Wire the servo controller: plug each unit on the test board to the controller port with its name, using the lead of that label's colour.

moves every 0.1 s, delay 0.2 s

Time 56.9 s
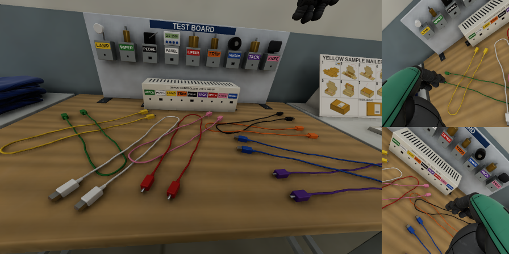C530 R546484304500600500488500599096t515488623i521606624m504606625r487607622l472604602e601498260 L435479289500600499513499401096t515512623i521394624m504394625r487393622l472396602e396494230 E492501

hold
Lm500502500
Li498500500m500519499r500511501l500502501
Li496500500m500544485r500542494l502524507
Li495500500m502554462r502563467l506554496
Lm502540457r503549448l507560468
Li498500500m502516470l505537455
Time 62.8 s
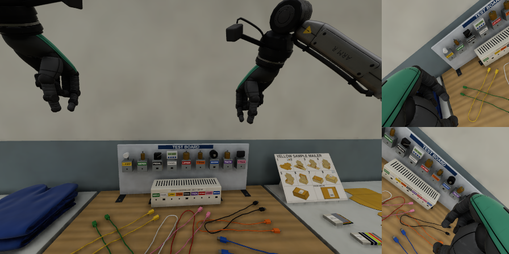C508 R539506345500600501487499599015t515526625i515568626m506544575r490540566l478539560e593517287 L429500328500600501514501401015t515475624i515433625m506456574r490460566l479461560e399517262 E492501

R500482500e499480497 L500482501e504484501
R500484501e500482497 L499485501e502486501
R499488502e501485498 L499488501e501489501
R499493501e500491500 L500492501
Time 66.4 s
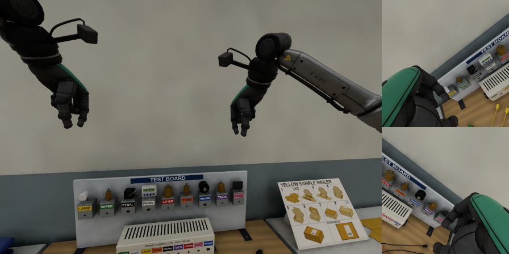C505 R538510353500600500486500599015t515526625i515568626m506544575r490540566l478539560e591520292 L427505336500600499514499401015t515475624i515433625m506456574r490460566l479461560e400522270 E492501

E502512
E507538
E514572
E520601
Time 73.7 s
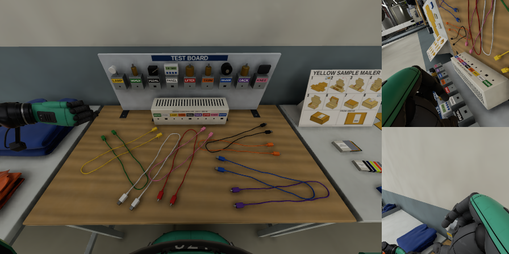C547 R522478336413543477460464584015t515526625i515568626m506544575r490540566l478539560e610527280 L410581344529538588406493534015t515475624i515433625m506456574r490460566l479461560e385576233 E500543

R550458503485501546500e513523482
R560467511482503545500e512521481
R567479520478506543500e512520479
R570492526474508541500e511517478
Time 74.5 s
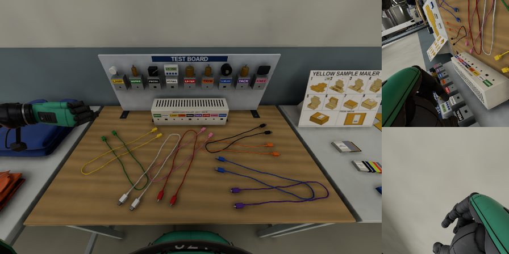C547 R567449345436423503512493599015t515526625i515568626m506544575r490540566l478539560e621544263 L410581345529538588406493534015t515475624i515433625m506456574r490460566l479461560e385576233 E500543

R538559521461509520500e508501477
R526569515460506518500e507499479
R515577510459502517500e505501483
R508585508460497520500e502507488
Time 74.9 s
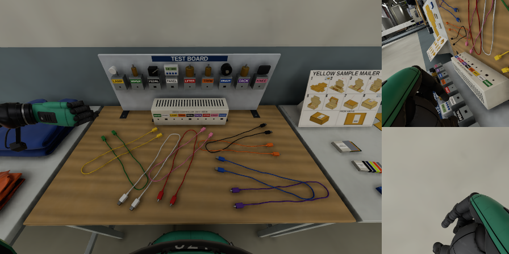C547 R590468359471421554519550584015t515526625i515568626m506544575r490540566l478539560e625546253 L410581345529538588406493534015t515475624i515433625m506456574r490460566l479461560e385576233 E500543

R503590508462494526500e499514493
R501594507464493532500e495522499
R498592503466494537500 L500500500
R496587496468495538500
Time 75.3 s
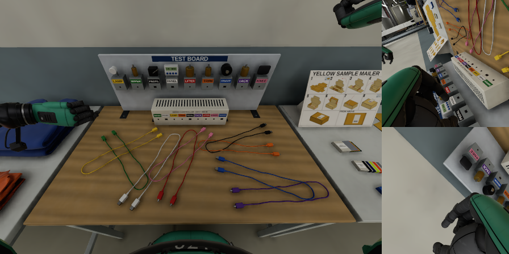C547 R596506364488458590495591541015t515526625i515568626m506544575r490540566l478539560e626549247 L410581345529538588406493534015t515475624i515433625m506456574r490460566l479461560e386576233 E500543

R495578489471496537500
R493568484474496534500e492525490
R493558481476497532500e493520488
R494549479479498529500e493518487
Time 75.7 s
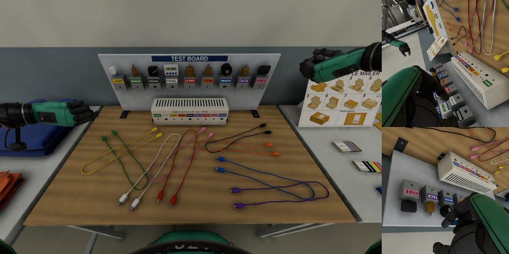C547 R594545363491500600443582495015t515526625i515568626m506544575r490540566l478539560e623562245 L410581344529538588406493534015t515475624i515433625m506456574r490460566l479461560e385576233 E500543

R495541479481499526500e493517487
R496534480484499523500e494515488
R497526481487499520500e494512488
R498520483489500517500e495510489
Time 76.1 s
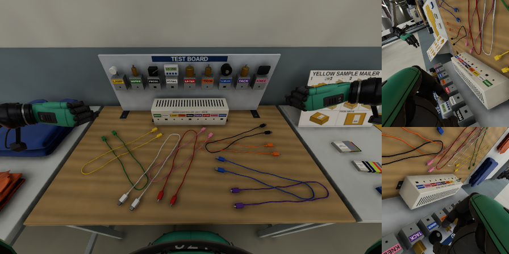C547 R591569355482526595415544472015t515526625i515568626m506544575r490540566l478539560e619570239 L410581345529538588406493534015t515475624i515433625m506456574r490460566l479461560e385576233 E500543

R499515487491500514500e496507491
R500512490494500510500e497505494
R500507493496500507500
hold
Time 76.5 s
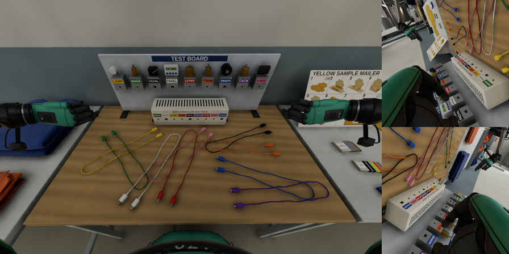C547 R590579347473536589407514466015t515526625i515568626m506544575r490540566l478539560e617575234 L410581345529538588406493534015t515475624i515433625m506456574r490460566l479461560e385576233 E500543

R500500499499500501500
hold
R500500500
hold
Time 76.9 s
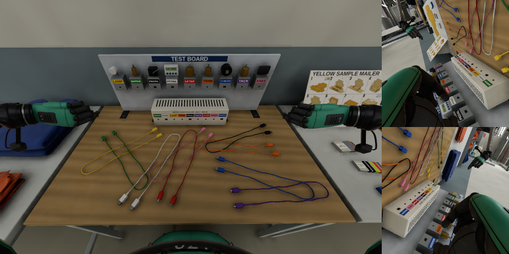C547 R590581345470538588406507466015t515526625i515568626m506544575r490540566l478539560e616576233 L410581345529538588406493533015t515475624i515433625m506456574r490460566l479461560e385576233 E500543

B500502500
B501509500
B502522500
B503535501
B504545501
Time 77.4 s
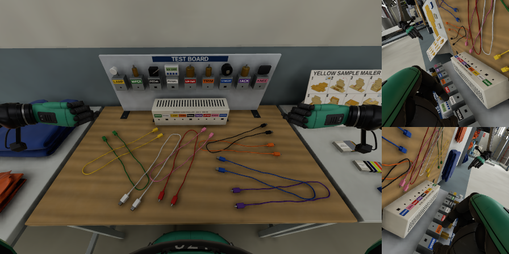C547 R590581345470537588406507466015t515526625i515568626m506544575r490540566l478539560e615576233 L410581345529538588406493533015t515475624i515433625m506456574r490460566l479461560e384576233 E500543

B505550501
B505552501
B505548501
B504540501
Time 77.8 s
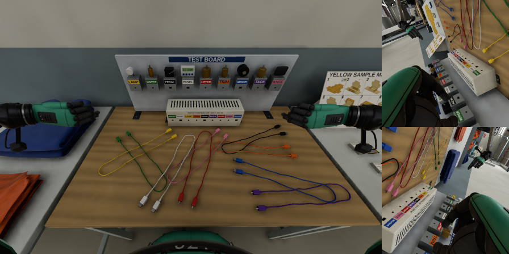C547 R590581345470537588406507465015t515526625i515568626m506544575r490540566l478539560e620576233 L410581345529538588406493533015t515475624i515433625m506456574r490460566l479461560e389576233 E500543

B503530501
B502517500
hold
hold
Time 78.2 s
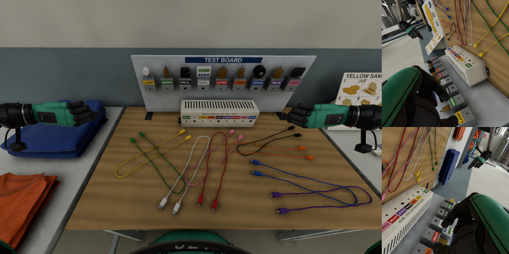C547 R590581345471538588406507466015t515526625i515568626m506544575r490540566l478539560e618576233 L410582344529538588406494534015t515475624i515433625m506456574r490460566l479461560e387576233 E500543

hold
hold
hold
hold
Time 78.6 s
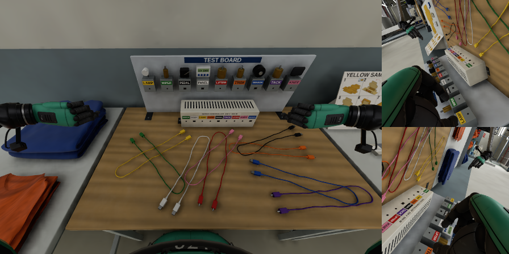C547 R590582345470537588406507466015t515526625i515568626m506544575r490540566l478539560e615576233 L410581345529538588406493534015t515475624i515433625m506456574r490460566l479461560e384576233 E500543

hold
hold
hold
hold
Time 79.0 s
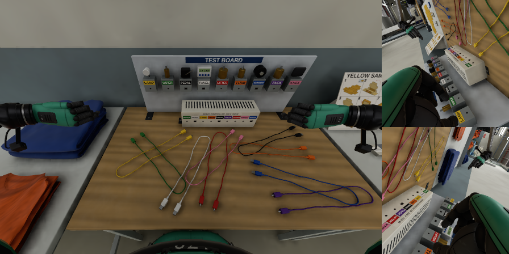C547 R590581345471538588406507466015t515526625i515568626m506544575r490540566l478539560e617576233 L410581345529538588406493533015t515475624i515433625m506456574r490460566l479461560e386576233 E500543

R486505502499505500500
R472511504498510501500
R462515505498514502500
R456517506497516502500
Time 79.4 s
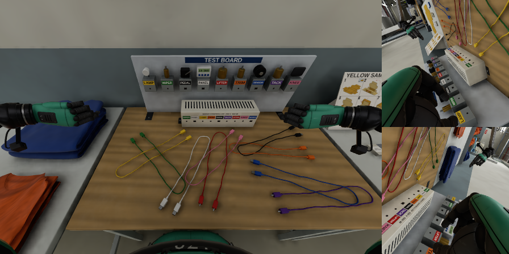C547 R588582346473538588405507468015t515526625i515568626m506544575r490540566l478539560e616577232 L410581345529538588406493533015t515475624i515433625m506456574r490460566l479461560e385576233 E500543

R453518507497518502500e500500494
R452518507497518502500e501498501
R453517506498517502500e494508507
R454516506498516502500e475528511
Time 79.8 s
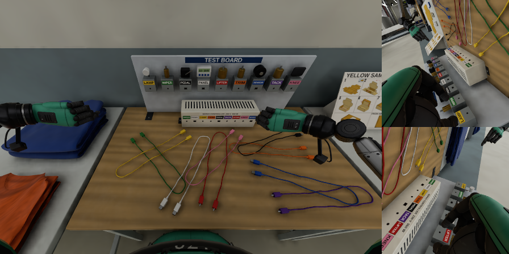C547 R569591349496542591400503494015t515526625i515568626m506544575r490540566l478539560e614579228 L410581345529538588406493533015t515475624i515433625m506456574r490460566l479461560e385576233 E500543

R453517507497516502500e452547511
R451516508497517502500e434552511
R451517508497518502500e423547510
R451517509496518501500
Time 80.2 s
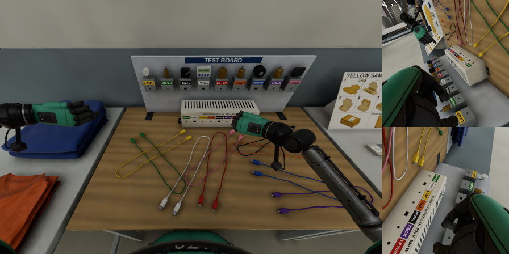C547 R549598352516546587402500518015t515526625i515568626m506544575r490540566l478539560e603590232 L410581345529538588406493533015t515475624i515433625m506456574r490460566l479461560e385577233 E500543

R451517509495518501500e423524510
R451517508496518501500e437512513
R451517508495518501500e452503519
R451517509495518501500e461498527
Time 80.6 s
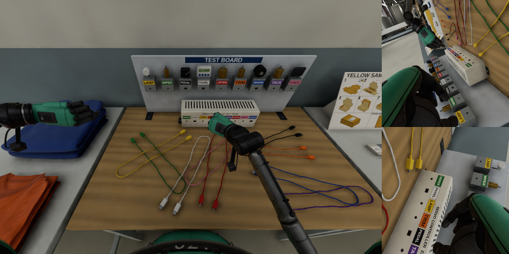C547 R530606355537552577410500543015t515526625i515568626m506544575r490540566l478539560e571606237 L410581345529538588406493533015t515475624i515433625m506456574r490460566l479461560e386576233 E500543

R451517509495517500500e465493533
R451518509495517500500e468489537
R454517508495516500500e471484540
R459518508495515501500e474480540
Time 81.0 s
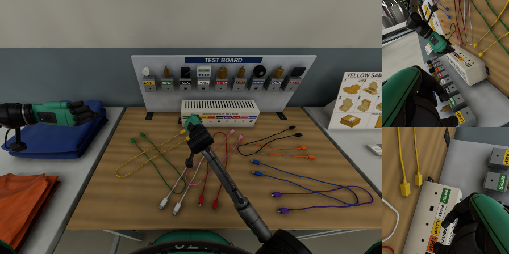C547 R509614358555557561424503565015t515526625i515568626m506544575r490540566l478539560e552606247 L410581345529538588406493533015t515475624i515433625m506456574r490460566l479461560e385576233 E500543

R470521506497511501500e484482533
R483524503499506501500e495487523
R494527500499502501500e504493515
R499525500e507496510
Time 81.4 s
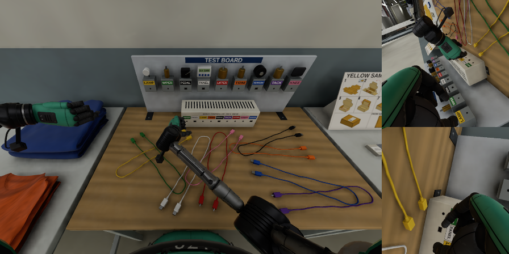C547 R494623361565560546438507578015t515526625i515568626m506544575r490540566l478539560e542598264 L410581345529538588406493533015t515475624i515433625m506456574r490460566l479461560e386576233 E500543

R501517500500500500500e505498506
hold
hold
hold
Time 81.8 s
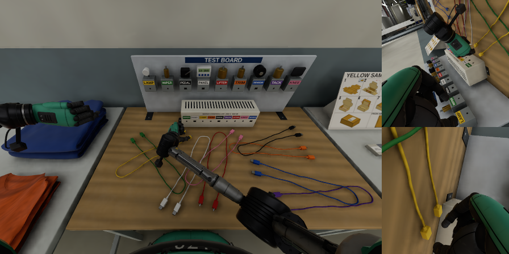C547 R493632361566560545439507579015t515526625i515568626m506544575r490540566l478539560e543596268 L410581345529538588406493533015t515475624i515433625m506456574r490460566l479461560e385576233 E500543

R502507501e504498504
R505515503500501501500e507496508
R506518504e507495509
R505516503e506495508
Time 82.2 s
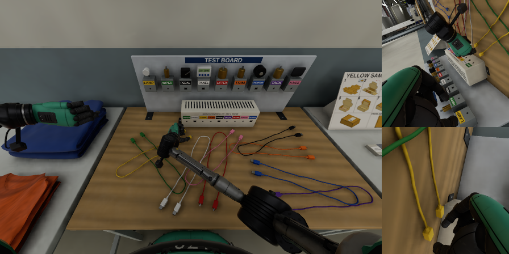C547 R494634361566560545439507579015t515526625i515568626m506544575r490540566l478539560e544595269 L410581345529538588406493533015t515475624i515433625m506456574r490460566l479461560e386577233 E500543

R503509502e504497505
R501503501
hold
hold
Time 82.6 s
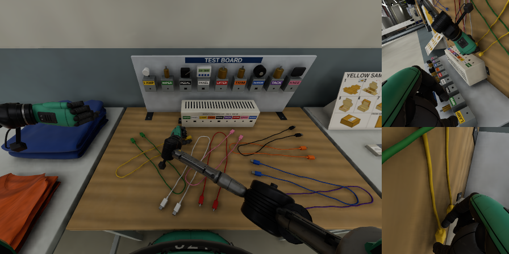C547 R495639362566561545440507580015t515526625i515568626m506544575r490540566l478539560e546593273 L410581345529538588406493533015t515475624i515433625m506456574r490460566l479461560e385576233 E500543

Rt501504500i500497500
Rt500506500i500495500e503498504
R500500499500499499500t500506500i500494500
R501500500t500502500i500496500
Rt501509497i502490497m500500499r500500499l500500499
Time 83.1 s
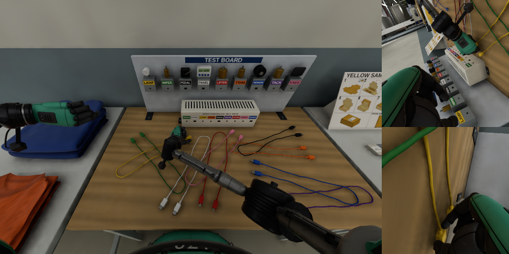C547 R495639362565561545439507579009t515530625i515565626m506544574r490540566l478539560e546593273 L410581345529538588406493533015t515475624i515433625m506456574r490460566l479461560e386576233 E500543

Rt502520493i504480493m500500497r500500497l501500497
Rt501514496i502486496
Ri502486495m500500497r500500497l501501497
Rt502515495i502483494m500500497r500500497
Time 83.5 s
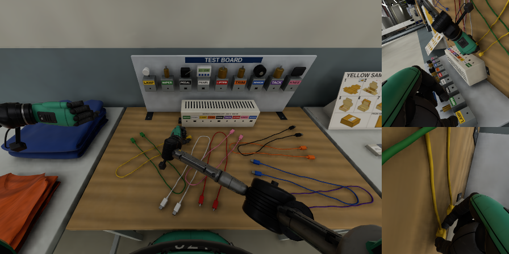C547 R495639362566560545439507579003t515535624i516561625m506544573r490540565l479539558e547593274 L410581345529538588406493533015t515475624i515433625m506456574r490460566l479461560e385576233 E500543

R500499500t502513496i502486495m500500497r500500497l500500498
R500494500t501511496i501489496m500500497r500500497l500500498
R500487500t501507498i501493498m500500497r500500497l500500498e505496505
R500483500t501504499i501496499m500500497l500501498e506495506
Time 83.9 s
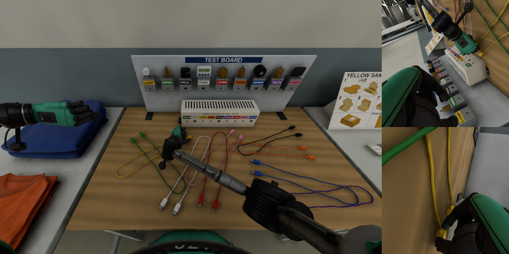C547 R495639362566560545439507579003t515535624i516560625m507544569r490540561l479540555e547593274 L410581345529538588406493533015t515475624i515433625m506456574r490460566l479461560e385576233 E500543

R500481500m500500497r499501499
R501481500m500500499r499502500
R500482500i500496499
R500489500t500504499m500500501l500500501
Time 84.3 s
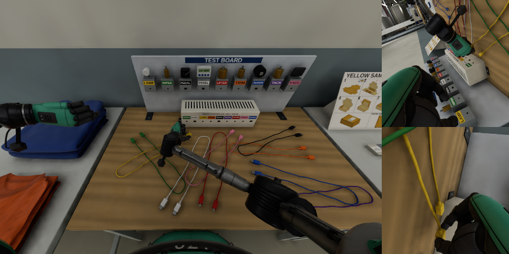C547 R495632362566560545439507579004t515534624i516561625m507544565r490541558l479541553e549592275 L410581345529538588406493533015t515475624i515433625m506456574r490460566l479461560e385576233 E500543

Rr500500501
Rm500500502
Rt501503499i501497499l501499501
R501500499t501505499i501495499r500500501
R505498498499495501500t501510497i501490497
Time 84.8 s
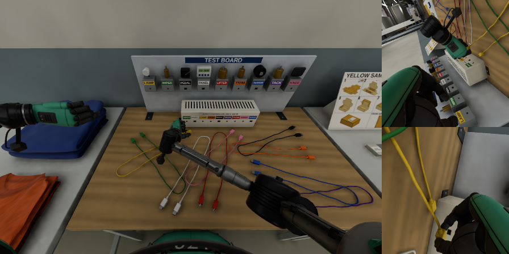C547 R495628362566560545439507579004t515534624i515561625m507544567r490542559l478541554e550591276 L410581345529538588406493533015t515475624i515433625m506456574r490460566l479461560e386576233 E500543

R509496495499489501500t501516495i502484494m500500498r500501499l500501499
R513494493500485501500t502517494i503483493r500501497l500501498
R516494492500483501500m500500497
R517494492499481502500t502520492i503480492m500501498r500501497l500501498
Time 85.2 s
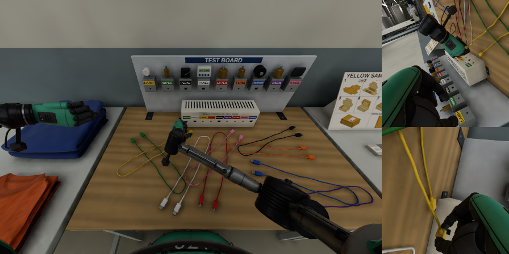C547 R498627361560561552431507572003t515535624i516560625m507544566r490542559l478541554e556592275 L410581345529538588406493534015t515475624i515433625m506456574r490460566l479461560e386576233 E500543

R517493492499481502500t503524490i504477490m500501498
R517492492500481501500t503527488i505474488
R517493492500481501500t503529486i506471485e544484496
R517493493500481502500t504532484i507468483
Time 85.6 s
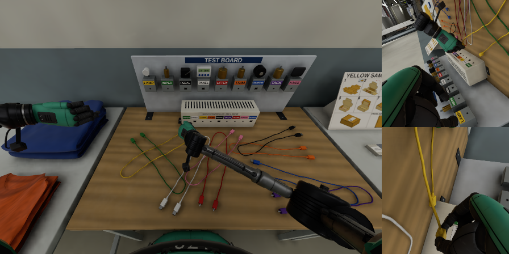C547 R504624358542562566414506550002t516535624i516560625m507545564r490543556l478542551e574592272 L410581345529538588406493534015t515475624i515433625m506456574r490460566l479461560e385576233 E500543

R517493493500481502500
R517494494499481502500
R516495496499481502500
R515497500500482502500
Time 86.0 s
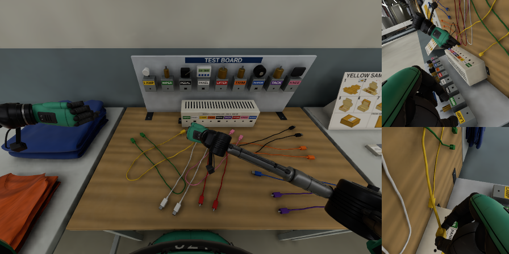C547 R510621355521563575403504523002t516536623i516560625m507545563r490543556l478542551e592584269 L410581345529538588406493534015t515475624i515433625m506456574r490460566l479461560e385576233 E500543

R513501506500484502500
R510509521499491501500
R507517534
R503520536t503529486i506470485m500500499
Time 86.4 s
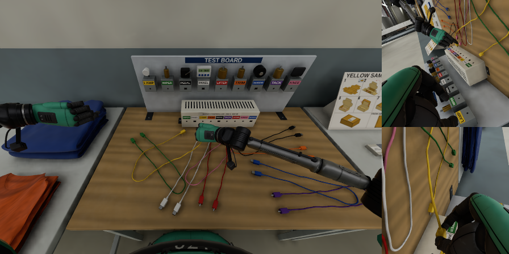C547 R515621356500563578400502499002t516536623i516560625m507545563r490543556l478542551e604572270 L410581345529538588406493533015t515475624i515433625m506456574r490460566l479461560e385577233 E500543

R501520532t503530486i506469484
R501517525t504531485i507467483
R501513518
R501507510
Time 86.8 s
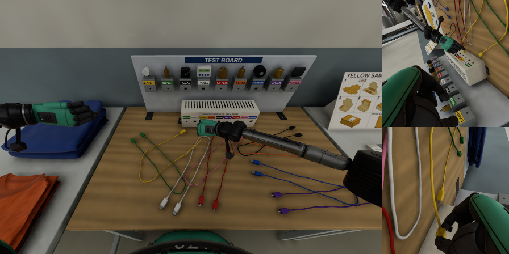C547 R516630371500564577400502499002t516536623i516560625m507545562r490543556l478542551e598569279 L410581345529538588406493533015t515475624i515433625m506456574r490460566l479461560e386576233 E500543

Rt503529487i506470485
Rt502521491i504477490r500501499l500500499
Rt501513496i503485495m500501499
hold
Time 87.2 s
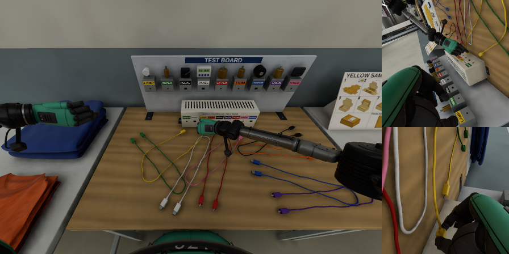C547 R517632374500564577400502499002t516536623i516560625m507545562r490543556l478542551e594567284 L410581345529538588406493533015t515475624i515433625m506456574r490460566l479461560e385576233 E500543

Rt504512496i497484494
Rt505514495i500485494m500499501
hold
hold
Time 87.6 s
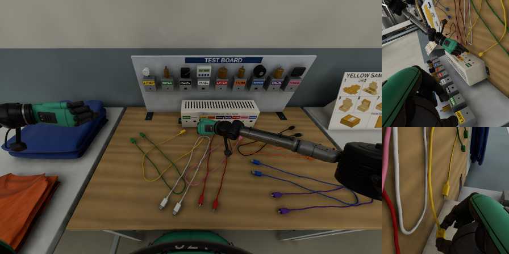C547 R517632374500564577400502499003t514535624i517560625m507546561r490544555l478542550e594567283 L410581345529538588406493533015t515475624i515433625m506456574r490460566l479461560e385576233 E500543

hold
hold
R499495501501499500500
R499491502502499501500
